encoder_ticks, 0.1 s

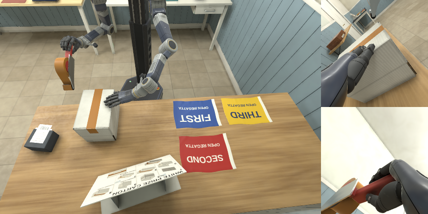R joints -40 -15 47 107 158 -31 -147, 504 -214 1123, 98 18 -9, 7 12 99, 17, tips 16 29 124, 21 60 126, 5 61 124, -13 55 121, -28 58 109. L joints 28 68 -63 32 106 -69 -80, 663 181 955, 10 -23 -97, -36 90 -25, 30, tips 55 -104 75, 27 -143 97, 4 -153 102, -18 -145 97, -40 -124 84. Torso joints 646. Base. Camera 1113 524 1745, -53 -13 -84, -29 96 3
1593,1874,2584,3264,3845,1694,374,17,16,29,124,21,60,126,5,61,124,-13,55,121,-28,58,109,2368,2819,1337,2417,3255,1264,1136,30,55,-104,75,27,-143,97,4,-153,102,-18,-145,97,-40,-124,84,646,0,0,2048

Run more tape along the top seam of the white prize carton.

1567,1983,2679,3144,3795,1556,398,1,19,65,108,20,39,116,5,53,121,-13,53,121,-28,58,109,2357,2825,1323,2405,3241,1259,1145,15,54,-104,75,27,-142,98,6,-137,117,-18,-145,97,-40,-125,83,645,0,0,2048
